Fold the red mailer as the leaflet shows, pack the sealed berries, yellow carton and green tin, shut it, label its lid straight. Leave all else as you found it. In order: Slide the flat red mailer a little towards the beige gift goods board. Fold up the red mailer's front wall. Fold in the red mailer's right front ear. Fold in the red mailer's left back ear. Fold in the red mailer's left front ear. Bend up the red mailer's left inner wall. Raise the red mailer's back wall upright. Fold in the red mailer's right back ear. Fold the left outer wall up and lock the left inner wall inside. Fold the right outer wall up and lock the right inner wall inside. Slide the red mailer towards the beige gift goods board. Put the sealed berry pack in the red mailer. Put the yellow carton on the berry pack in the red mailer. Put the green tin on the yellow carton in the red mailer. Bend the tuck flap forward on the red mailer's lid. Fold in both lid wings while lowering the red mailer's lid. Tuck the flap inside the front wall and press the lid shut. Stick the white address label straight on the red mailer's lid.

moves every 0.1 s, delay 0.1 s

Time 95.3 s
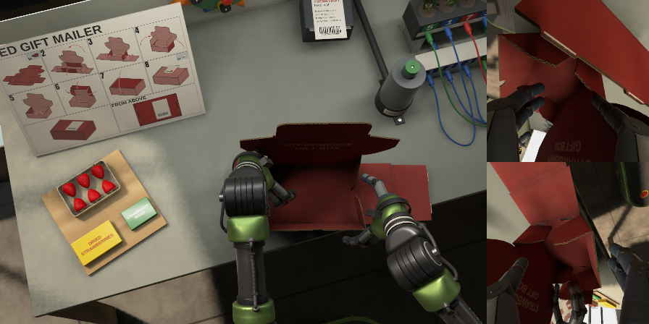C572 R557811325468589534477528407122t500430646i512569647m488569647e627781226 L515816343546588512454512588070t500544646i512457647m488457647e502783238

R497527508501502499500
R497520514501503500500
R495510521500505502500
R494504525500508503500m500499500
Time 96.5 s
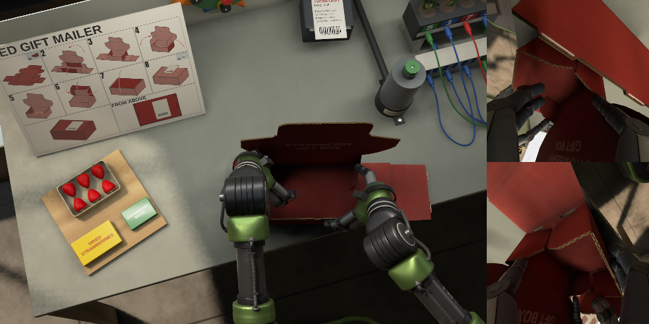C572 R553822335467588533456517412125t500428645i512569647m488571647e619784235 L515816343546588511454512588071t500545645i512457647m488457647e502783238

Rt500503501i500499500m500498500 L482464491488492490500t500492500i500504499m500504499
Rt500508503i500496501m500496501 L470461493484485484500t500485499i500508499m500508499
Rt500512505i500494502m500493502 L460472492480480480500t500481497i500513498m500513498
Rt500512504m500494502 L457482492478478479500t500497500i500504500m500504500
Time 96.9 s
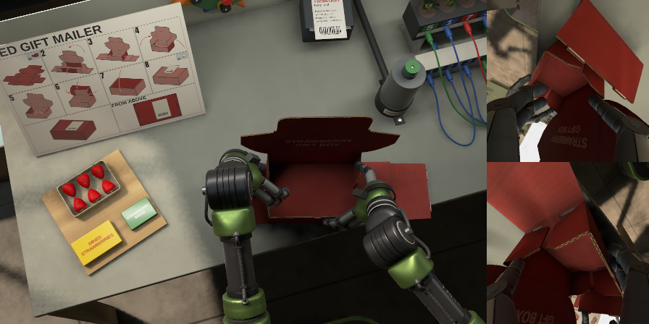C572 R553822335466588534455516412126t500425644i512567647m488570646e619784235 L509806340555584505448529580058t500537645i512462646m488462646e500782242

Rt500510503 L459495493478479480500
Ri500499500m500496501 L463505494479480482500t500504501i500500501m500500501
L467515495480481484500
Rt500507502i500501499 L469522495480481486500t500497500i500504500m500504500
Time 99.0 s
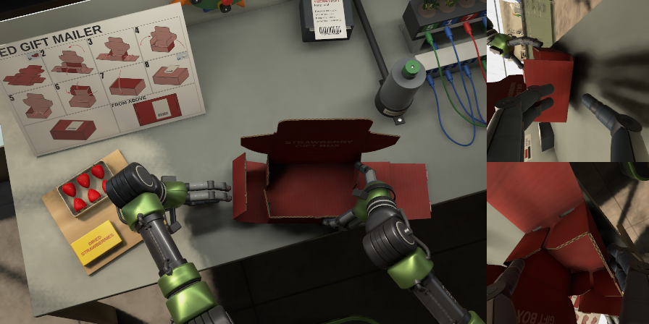C572 R553822335466588534455516412126t500425643i512567647m488570647e619784235 L484827337590543509457590500041t500529645i512471647m488471647e482773258

L529499500501499494500t500502500i500499500m500499500
L524492500502497497500
L520486499502494502500i500498500m500498500
L521481499504492509500m500499500
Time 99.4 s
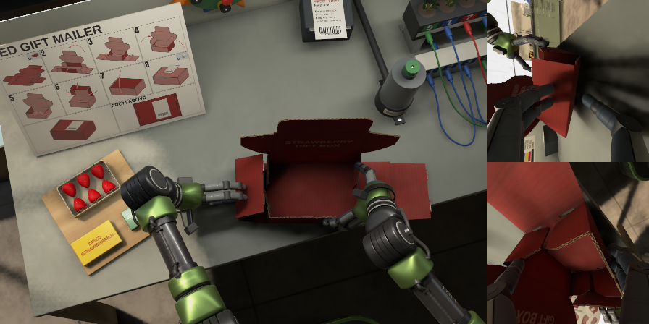C572 R553822335466588534455516412126t500425643i512567647m488570647e619784235 L493827337592537510463593500043t500530645i512471647m488471647e485775256

L523480498504491515500
L526482498505491520500
L527486499504492522500m500499500
L528491499504494523500t500501500
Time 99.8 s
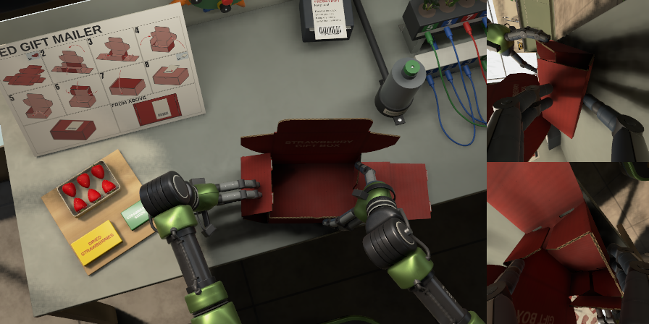C572 R553822335466588534455516412126t500425643i512567647m488570646e619784235 L500821337585548520451587500045t500532645i512469647m488470647e492780246

L527495500503496523500t500500501
L524498500502498523500t500499500
L519500500501499522500t500499500m500501500
L512502500500500518500t500494498i500505499m500505499
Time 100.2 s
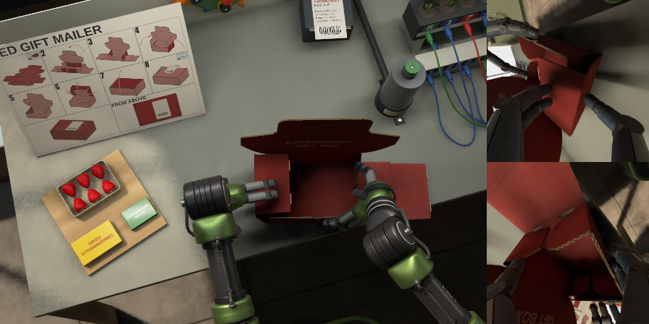C572 R553822335466588534455516412126t500425643i512567647m488570646e619784235 L508819337568568527430571500047t500533646i512469647m488469647e499782239

L507503500500500514500t500494499
L503505500500501511500
L502505500500500510500t500495500i500504500m500503500
L502507500500500510500i500504500m500503500
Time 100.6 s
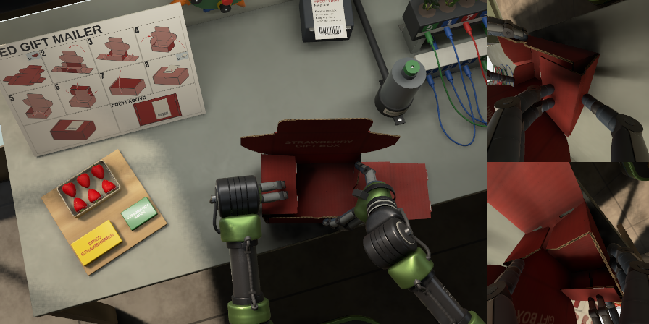C572 R553822335466588534455516412126t500425643i512567647m488570646e619784235 L510820337554580528417556500038t500528645i512472646m488474646e502783238

L503508500500500512500t500497500i500505500m500503500
L504511500499500515500t500496499i500505499m500503499
L504511500499500517500
L503512500499500516500t500497500m500502500
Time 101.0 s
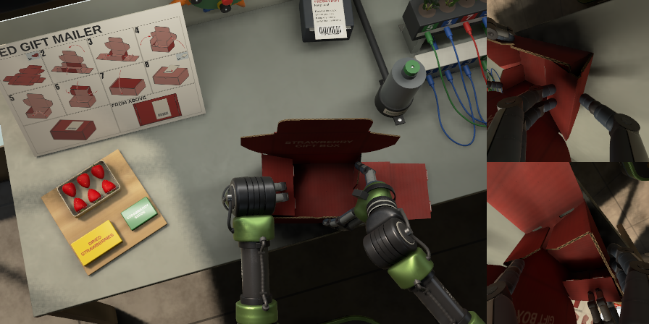C572 R553822335466588534455516412126t500425643i512567647m488570646e619784235 L511822337544585528411546500033t500525645i512474646m488477646e503783237

L501512499500500513500i500506500
L499509500500500510500
L498507499500500508500t500498500i500505500m500503500
L497505500500500507500t500496499i500505499m500504499
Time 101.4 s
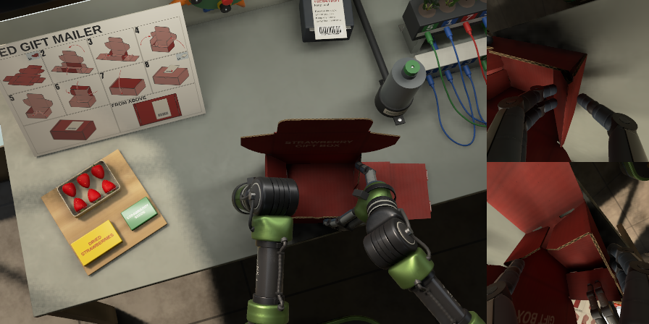C572 R553822335466588534455516412126t500425643i512567647m488570646e619784235 L511826337530591528405532500029t500522645i512476646m488478646e505783237

L498505500500500506500t500495499i500506499m500505499
L498504500t500495499i500506499m500506499
Lt500495499i500507499m500506499
Lt500495499i500508499m500507499
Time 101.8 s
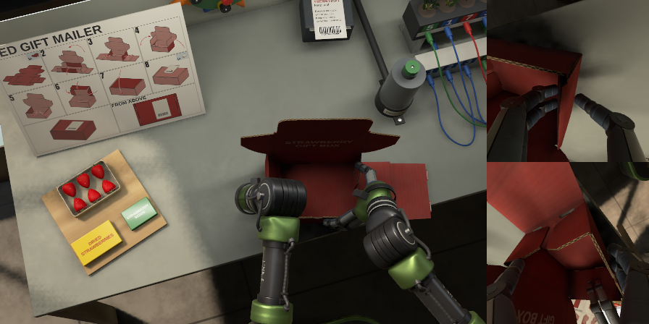C572 R553822335466588534455516412126t500425643i512567647m488570646e619784235 L511827337524593528403525500022t500518644i512479646m488480645e505783237

Lt500495498i500509498m500508498
Lt500495498i500509498m500509498
Li500510497m500509498
L497506499t500495498m500510498
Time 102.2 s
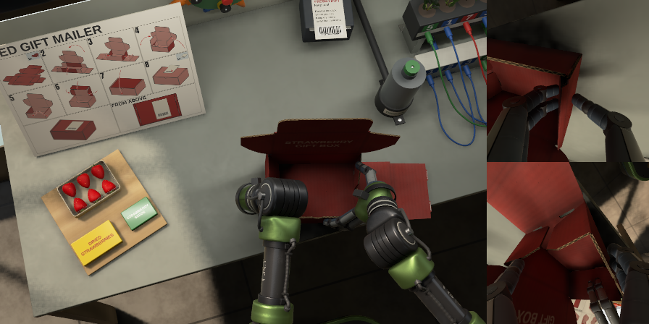C572 R553822335466588534455516412126t500425643i512567647m488570647e619784235 L511827337524593528403525500016t500514643i512481646m488481645e505783237

L497510499i500510497
L497514499t500494498i500511497m500510497
L497515499m500511497
L497513499t500495498i500511497m500512496
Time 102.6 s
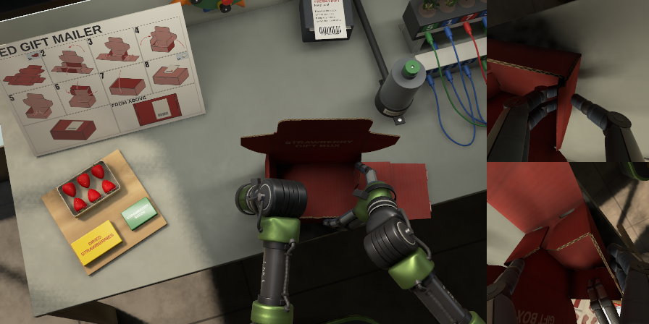C572 R553822335466588534455516412126t500425643i512567647m488570647e619784235 L510829337524593528403525500012t500511641i512483645m488482645e505783237

Lt500493498i500512497m500514496
L498507499t500493498i500512497
Lt500493498m500514496
Lt500492497i500512496m500515495
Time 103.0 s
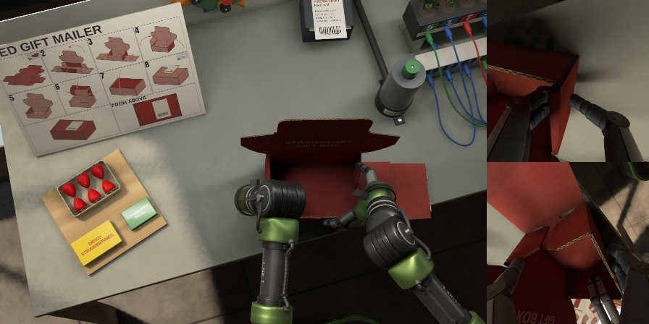C572 R553822335466588534455516412126t500425643i512567647m488570647e619784235 L510830337524593528403525501007t500509641i512485645m488485645e505783237

Lt500491497i500513496m500515495
Rm500498500 Lm500516494
Lt500490496i500513495m500516494
Lt500489496i500514495m500517494
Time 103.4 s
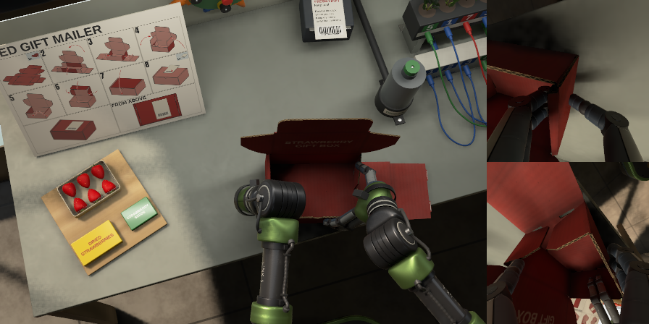C572 R553822335466588534455516412126t500425643i512567647m488570647e619784235 L510830337524593528403524501005t500508641i512487645m488486645e505783237

hold
Lt500488495i500515495m500518493
Lt500487494i500515494m500519492
hold
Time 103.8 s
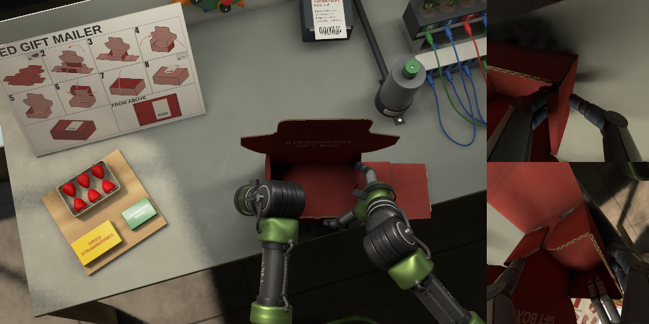C572 R553822335466588534455516412126t500425643i512567647m488570646e619784235 L510830337524593528403524501003t500508641i512488645m488487645e505783237

R500501499 Lt500490496i500513495m500517493
R501495498 Lt500492497i500511495m500515494
R502488497 Lt500494499i500509497m500513495
R502482497 Lt500496499i500508497m500512495
R502479496t500501501i500502500 L500506498501500501500m500512496
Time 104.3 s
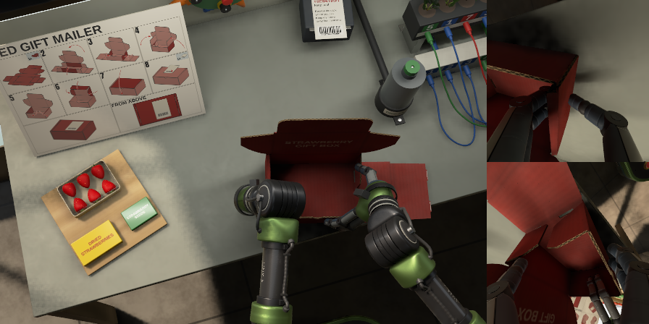C572 R553820334466588532455515412121t500430645i512567647m488569646e619784235 L510830337524593528403524500004t500508641i512488645m488487645e505783237

R501478496499500500500t500501500i500500499m500499500 L500506498503499502500t500497500i500507498m500511496
R498482497497502501500t500503501i500498500m500498501 L500506498505499502500
R494488500495504503500t500508502i500494502m500494502 L500506498506498503500t500497500i500506498
R490493502492506505500t500501500i500499500m500499500 L500505498507498503500m500510496
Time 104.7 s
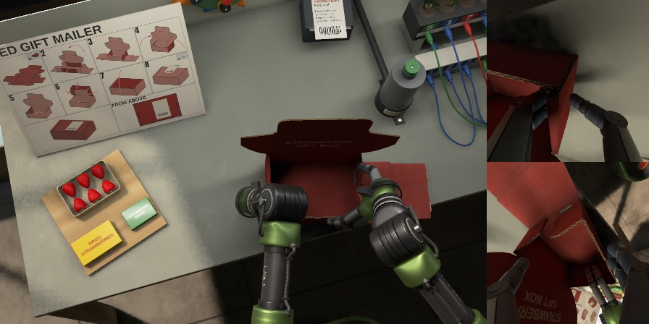C572 R554814333465589530454512412118t500432646i512566647m488568647e619784236 L510830337522592532403523501005t500509642i512488645m488487645e505783235

R488496504491507507500t500503501i500497501m500496501 L500505498507498503500
R488497504490508507500t500500499i500499499m500499499 L500504498507498503500
R488497504491508507500t500502499i500497499m500497499 L500504498507498503500
R488497504491508507500m500498499 L500504498506499502500
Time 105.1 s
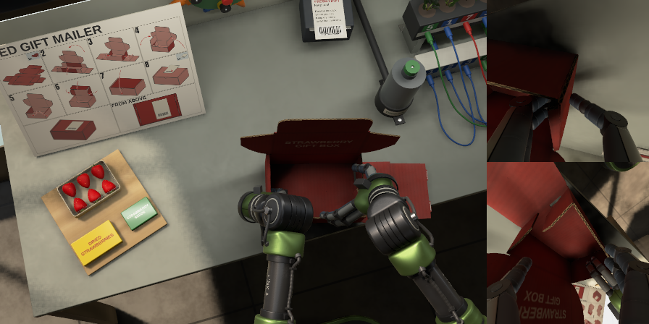C572 R549812335461589524446499416110t500436646i512562647m488563647e614784241 L510831337517590541402519500005t500510643i512489645m488487645e505784230

R487497504491508507500t500503499i500496499m500496499 L500504498504499501500
R488497505490508507500t500504500i500495500m500495500
R487496505490508507500t500505500i500495500m500495500
R488496505491508507500t500505500i500494500m500494500 Li500504499m500509497
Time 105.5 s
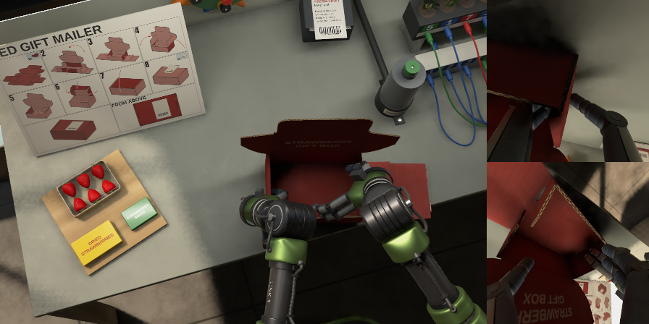C572 R546811336456588519440487421102t500439646i512558646m488559646e611785245 L510831337516588544402518500005t500510643i512489645m488487645e505784228

R488497504491508507500t500505500i500495500m500495500
R488497504491508507500t500505500i500494500m500495500
R487497504491508508500t500505500i500495500m500494500 Lt500495498i500506498m500510496
R487496505491508508500t500505500i500495500
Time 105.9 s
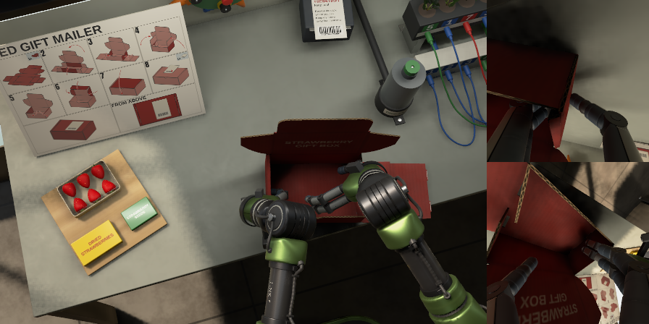C572 R542810338450586515434474429090t500445646i512551646m488553646e607785250 L510831337516588544402518500005t500510643i512488645m488487645e505784228

R487497505491508507500t500505500i500496500m500495500
R487497506491507507500t500505500i500495500m500495500
R487497505491508507500t500505500i500495500m500495500
R487497505492508507500t500505500i500495500m500495500
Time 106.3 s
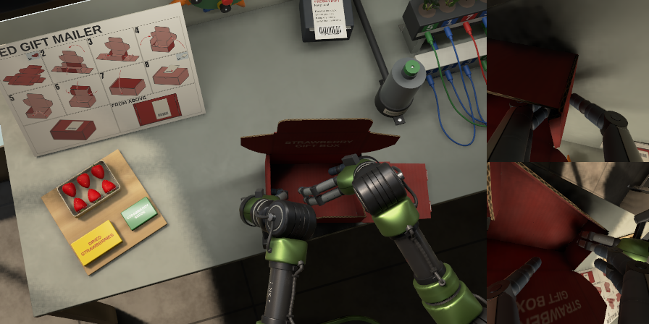C572 R537810340444582511431462438078t500451646i512546646m488547646e604784255 L510831337516588544402518500005t500510643i512489645m488487645e505784228

R488497505492508507500t500505500i500495500m500495500
R489498505492507507500t500505500i500495500m500495500 Lm500510497
R490498505493506507500t500505500i500495500m500495500
R490499504493506506500t500505500i500495500m500495500
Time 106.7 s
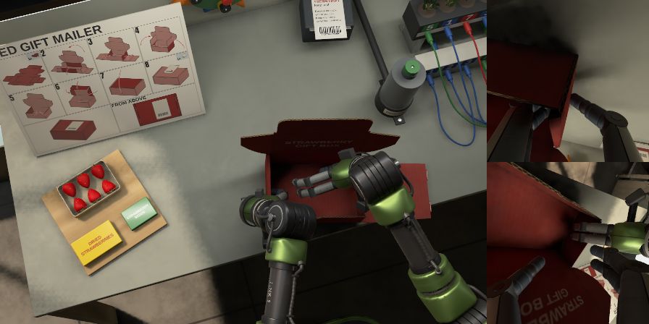C572 R533809342438578508430449449065t500458646i512540646m488540646e601783260 L510831337516588544402518500005t500510643i512489645m488487645e505784228

R490498504494506505500t500505500i500495500m500495500
R490498504493506505500t500505500i500495500m500495500
R490499504493506506500t500505500i500495500m500495500
R490499504494506506500t500505500i500495500m500495500
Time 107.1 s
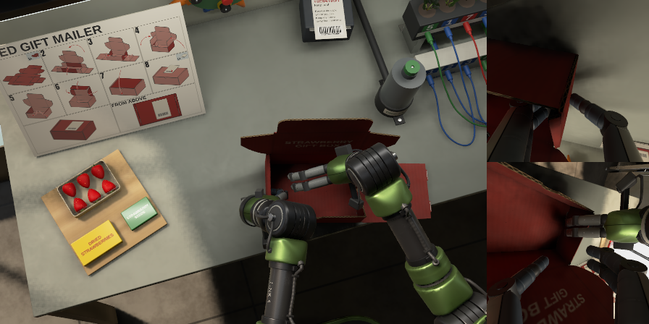C572 R529808343434574507430442458054t500464646i512534646m488535646e599782263 L510831337516588544402518500005t500510643i512489645m488487645e505784228

R490499504494506506500t500501500i500499500m500499500
R491499504494506505500t500505499i500496500m500496500
R490498504494506505500t500504500i500496500m500496500
R490498504494506505500t500505500i500495500m500495500
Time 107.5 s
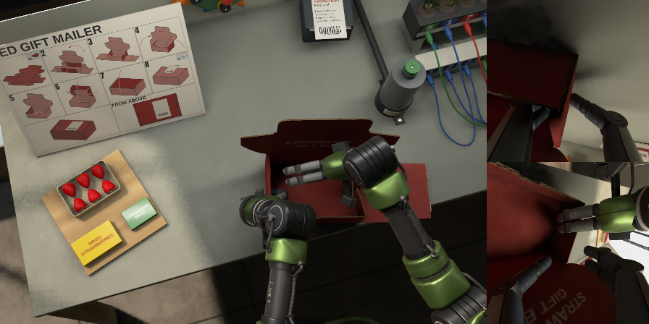C572 R526808345429571507432435467045t500468645i512530646m488531646e598782265 L510831337516588544402518500005t500510643i512489645m488487645e505784228

R490498504494506506500t500504500i500495500m500495500
R490499504494507506500t500505500i500495500m500495500
R490500504494507506500t500505500i500495500m500495500
R490499504494506505500t500505500i500495500m500495500
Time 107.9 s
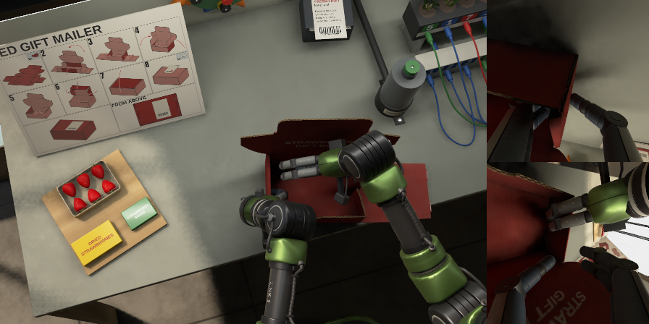C572 R523808346426567507434429476036t500473645i512525646m488526646e597781267 L510831337516588544402518500005t500510643i512489645m488487645e505784228

R490499504494506505500t500505500i500495500m500495500
R490499504493506505500t500505500i500495500m500495500
R489499504493507506500t500505500i500495500m500495500 Li500505499m500511496
R483498505491510509500t500505500i500496500m500495500
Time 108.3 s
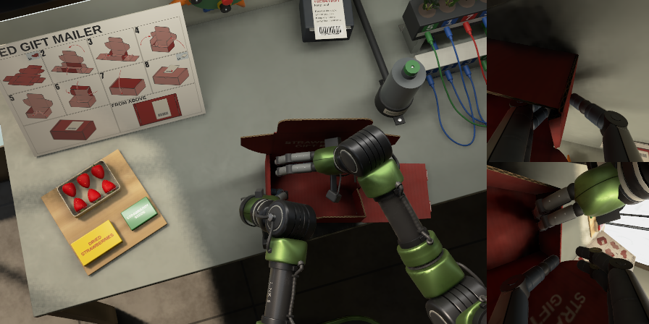C572 R520807348423563508437424486024t500479645i512519646m488520646e596781269 L510831337516588544402518500005t500510643i512489645m488487645e505784228

R474496507487516512500t500503499m500498499
R471501507487515512500t500507497i500494498m500494498
R473509505490511508500t500502500i500499500m500498500
R481517501t500505499i500496499m500496499
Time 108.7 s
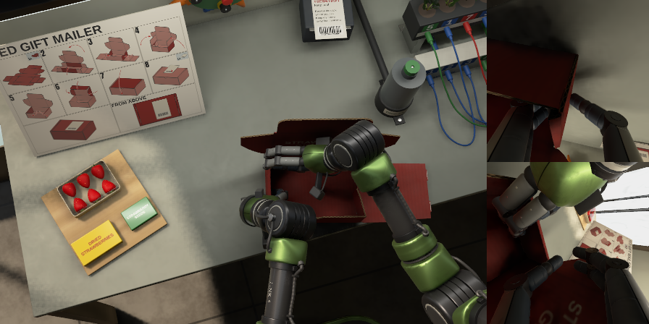C572 R512807350417554513446416505013t500485644i512514646m488515645e594780272 L510831337516588544402518500005t500510643i512489646m488488645e505784228

R489519500t500508497i500494498m500494498
R496521499t500497501i500502501m500502501
R501520499
R503520499
